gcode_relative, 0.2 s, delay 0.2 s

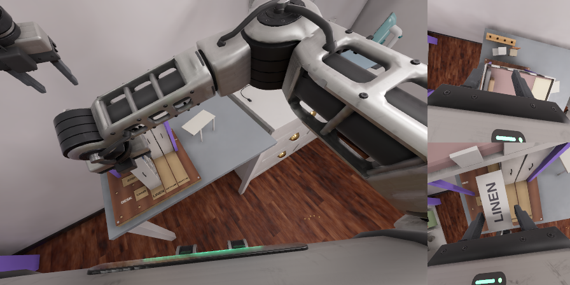R 337 199 187, 35 17 -92, 44 -90 0, 66. L 486 362 340, 30 15 -94, 44 -90 0, 60. Base. Head -5 53. Camera 114 -6 538, 60 -5 -80, -9 -100 0

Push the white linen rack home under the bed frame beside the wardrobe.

T1 G91 G1 X-8.5 Y-4.2 Z8.8
